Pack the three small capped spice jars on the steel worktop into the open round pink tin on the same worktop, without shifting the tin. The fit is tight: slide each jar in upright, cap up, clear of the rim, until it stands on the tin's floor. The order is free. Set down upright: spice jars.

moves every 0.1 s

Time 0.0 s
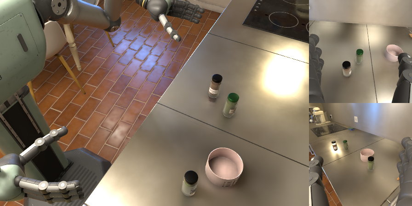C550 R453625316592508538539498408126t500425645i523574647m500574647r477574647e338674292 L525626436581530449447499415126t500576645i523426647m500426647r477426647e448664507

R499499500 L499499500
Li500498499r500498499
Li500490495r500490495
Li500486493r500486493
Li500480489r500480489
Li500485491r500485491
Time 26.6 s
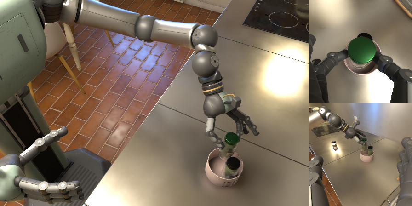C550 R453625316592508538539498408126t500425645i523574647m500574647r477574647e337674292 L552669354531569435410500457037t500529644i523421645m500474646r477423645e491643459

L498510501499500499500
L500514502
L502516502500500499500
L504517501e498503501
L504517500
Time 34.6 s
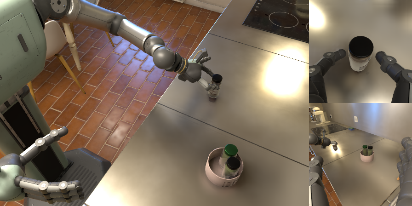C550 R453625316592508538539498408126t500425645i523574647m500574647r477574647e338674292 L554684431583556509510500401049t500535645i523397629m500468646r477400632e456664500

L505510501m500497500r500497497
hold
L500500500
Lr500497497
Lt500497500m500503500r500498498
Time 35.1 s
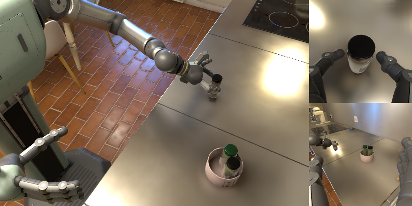C550 R453625316592508538539498408126t500425645i523574647m500574647r477574647e338674292 L555686431582556508510500401054t500536645i523397629m500465646r477400631e456664500

Lt500493500m500507500
Lt500490500m500510500
Lt500497500m500504500
Lt500492498i500502502m500511497r500500499
Lt500487496i500505505m500520494r500502502
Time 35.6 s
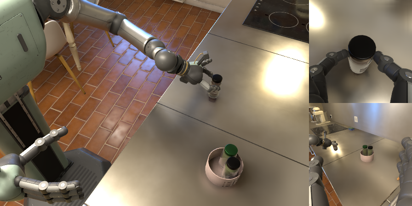C550 R453625316592508538539498408126t500425645i523574647m500574647r477574647e338674292 L555686431582556508510500401039t500530645i523398630m500473646r477402633e456664500

Lt500484495i500507506m500524492r500505504
Li500507505r500505504
Lt500483495i500506505m500524492r500506504
Li500507505r500505503
Li500507504r500504503
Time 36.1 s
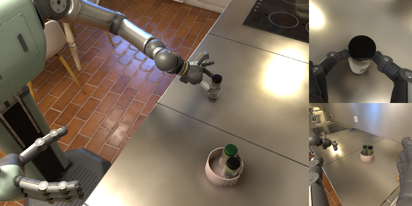C550 R453625316592508538539498408126t500425645i523574647m500574647r477574647e338674292 L555686431582556508510500401037t500529644i523409638m500474646r477410639e456664500

Li500505503r500506503
Li500505503r500505503
L499495501i500507504r500503502
L499489501i500506503r500504502e495511493
L498478501r500503501e491521483
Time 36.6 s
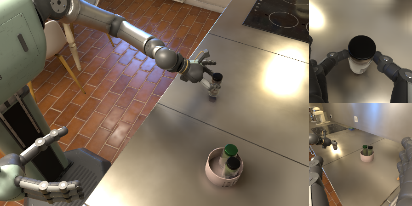C550 R453625316592508538539498408126t500425645i523574647m500574647r477574647e338674292 L556684431582556508510500401037t500529644i523418643m500474646r477417643e455666499

L498465501500501500500i500503501r500501500
L498456498i500503501r500502501
L497453492i500503501r500504502
L496459479500501500500
L495472464500503500500
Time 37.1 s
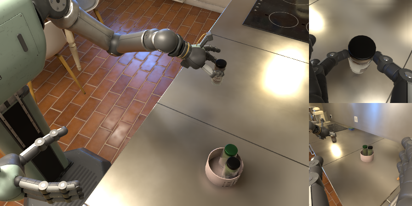C550 R453625316592508538539498408126t500425645i523574647m500574647r477574647e338674292 L554662424582556506507499400037t500529644i523422645m500474646r477421645e455677481

L495483453500504500500
L494490450500504500500
L493493450500503500500
L493494448499503500500
L493494449499504500500
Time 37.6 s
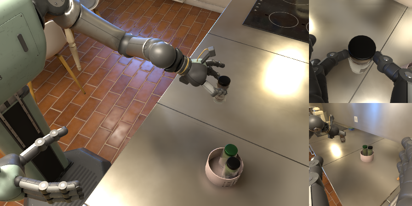C550 R453625316592508538539498408126t500425645i523574647m500574647r477574647e337674292 L551658396583556501501500400037t500529644i523422645m500474646r477421645e470670470

L493494448500504500500
L493494449500504500500
L493495448499505500500
L493496449499504500500
L493496449499503500500
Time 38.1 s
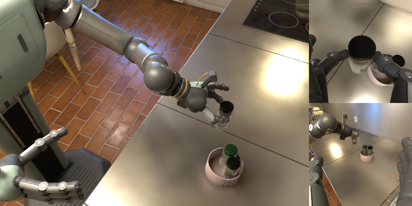C550 R453625316592508538539498408126t500425645i523574647m500574647r477574647e337674292 L548655368583556496495500400037t500529644i523422645m500474646r477421645e480662453

L493498451e512482466
L493500453500502500500e510482467
L494500463e506487471
L495500475e502492479
L497499487499501500500e501495488
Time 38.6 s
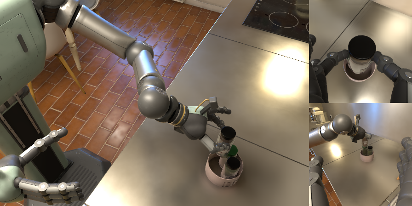C550 R453625316592508538539498408126t500425645i523574647m500574647r477574647e337674292 L545656349583556495493501400037t500529644i523422645m500474646r477421645e484654437

L499499497
hold
hold
hold
hold
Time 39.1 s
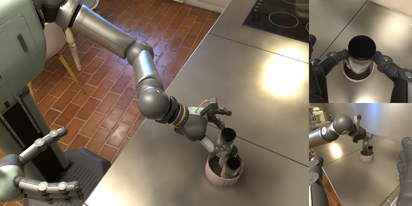C550 R453625316592508538539498408126t500425645i523574647m500574647r477574647e337674292 L545656348583556494492500400037t500529644i523422645m500474646r477421645e484654436

hold
hold
hold
L500503502
L500508502
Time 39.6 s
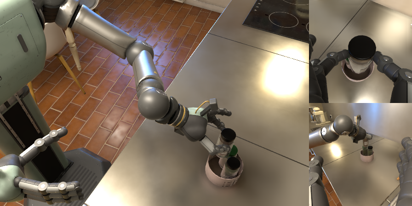C550 R453625316592508538539498408126t500425645i523574647m500574647r477574647e337674292 L545657348583556494492500400037t500529644i523422645m500474646r477421645e484654436

L500513502
L500514501
L500516501
L499516501
L499516502
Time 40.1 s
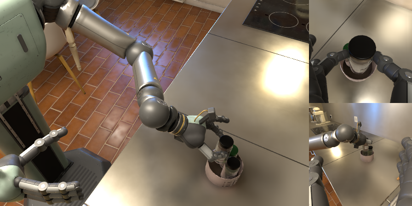C550 R453625316592508538539498408126t500425645i523574647m500574647r477574647e337674292 L546665348583556494492500400037t500529644i523422645m500474646r477421645e483656438

L499516501
L499514501
L499511501
L499510501
L499511501
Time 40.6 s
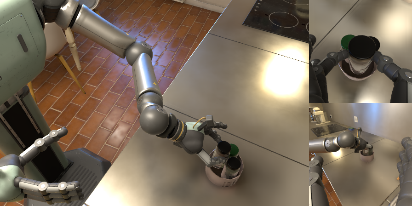C550 R453625316592508538539498408126t500425645i523574647m500574647r477574647e337674292 L546673348583556494492500400037t500529644i523422645m500474646r477421645e483657440

L499514502
L499516502
L499517501e496505497
L499516501e495506495
L499513501
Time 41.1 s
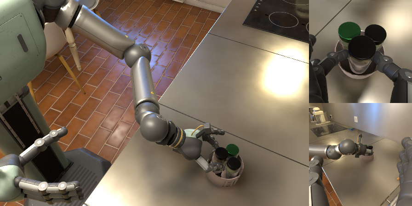C550 R453625316592508538539498408126t500425645i523574647m500574647r477574647e337674292 L545682348583556494492500400037t500529644i523422645m500474646r477421645e482659440

L499510501
L499507501
L499505501
L499502501
hold
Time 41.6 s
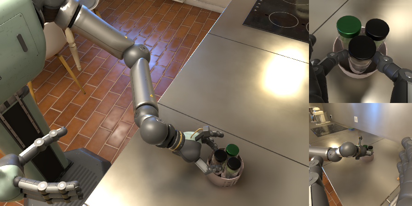C550 R452625316592508538539498408126t500425645i523574647m500574647r477574647e337674292 L545685348583555493492500400037t500529644i523422645m500474646r477421645e481659440

hold
L500499501500500500500
hold
hold
hold
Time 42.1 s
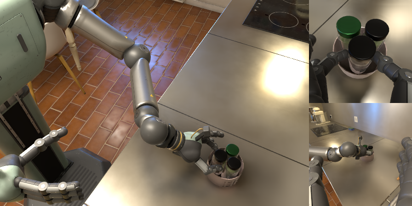C550 R453625316592508538539498408126t500425645i523574647m500574647r477574647e337674292 L545685348583555494492500400037t500529644i523422645m500474646r477421645e481659439

hold
hold
hold
hold
hold
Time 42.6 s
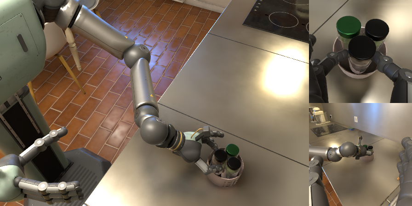C550 R453625316592508538539498408126t500425645i523574647m500574647r477574647e337674292 L545685348583555494492500400037t500529644i523422645m500474646r477421645e481659439

hold
hold
hold
Lt500486496m500520494r500501500
Lt500495499m500508498
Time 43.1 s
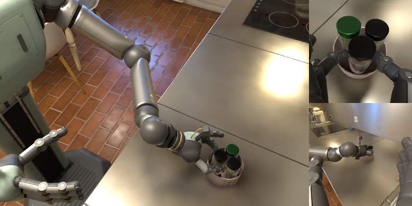C550 R453625316592508538539498408126t500425645i523574647m500574647r477574647e337674292 L545685348583555494492500400037t500529644i523422645m500474646r477422645e481659439

Lt500501500m500500501r500499500
Lm500499500r500499500
Lt500501500
Lt500501500
Lt500503500m500498500
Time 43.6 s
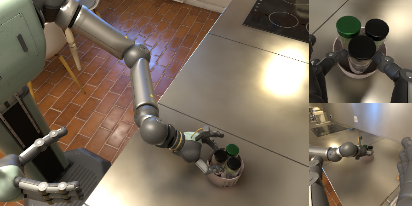C550 R453625316592508538539498408126t500425645i523574647m500574647r477574647e337674292 L545685348583555494492500400042t500531644i523422645m500471646r477421645e481659439

Lt500504500m500497500
Lt500503500
Li500491495m500498500r500491495
Li500483491r500486492
Li500483490m500499500r500486492
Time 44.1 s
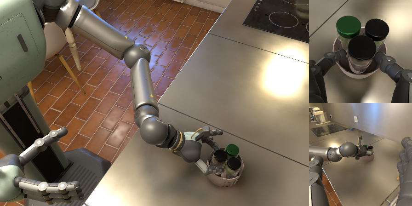C550 R453625316592508538539498408126t500425645i523574647m500574647r477574647e337674292 L546685348583555493492500400048t500534644i523410639m500468646r477411640e481659439

Li500487491r500488491
Li500491493m500499501r500491493
Li500493495r500493494
L499499501t500502500m500498500r500492493
L494497502t500504501m500497500r500496496
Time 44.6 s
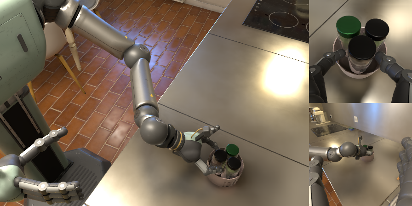C550 R453625316592508538539498408126t500425645i523574647m500574647r477574647e337674292 L546685348583555494492500400049t500534644i523398630m500467647r477400632e481659439

L487494502500500501500i500499499r500497497
L477484503i500498498r500497497
L468474503r500497498
L468466503t500504500m500496500
L473463503t500507500i500497497m500492500r500497497
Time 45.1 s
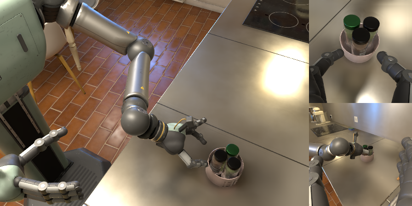C550 R453625316592508538539498408126t500425645i523574647m500574647r477574647e337674292 L532673349583556493492500400058t500539645i523400631m500463647r477399631e485654441

L483468502t500507500m500493500
L491478502
L496489502
hold
hold
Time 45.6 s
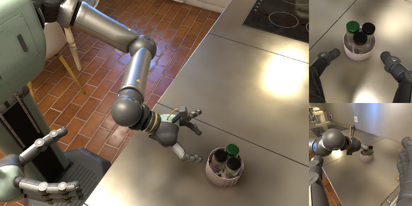C550 R453625316592508538539498408126t500425645i523574647m500574647r477574647e337674292 L528665349583556494493500400069t500544645i523399631m500457647r477397629e487651440

L500499501
hold
hold
hold
hold
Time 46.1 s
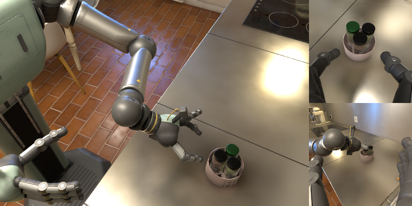C550 R453625316592508538539498408126t500425645i523574647m500574647r477574647e337674292 L528665349583556494493500400069t500544645i523399631m500457647r477397629e487651440

hold
hold
hold
hold
hold
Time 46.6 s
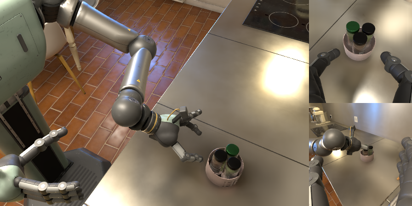C550 R453625316592508538539498408126t500425645i523574647m500574647r477574647e337674292 L528665349583556494493500400069t500544645i523399631m500457647r477397629e487651440

hold
hold
hold
hold
hold
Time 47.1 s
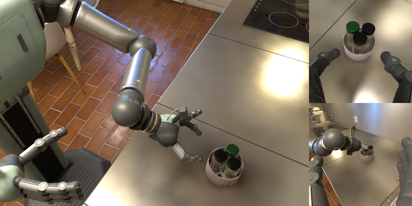C550 R453625316592508538539498408126t500425645i523574647m500574647r477574647e337674292 L528665349583556494493500400069t500544645i523399631m500457647r477397629e487651440

done
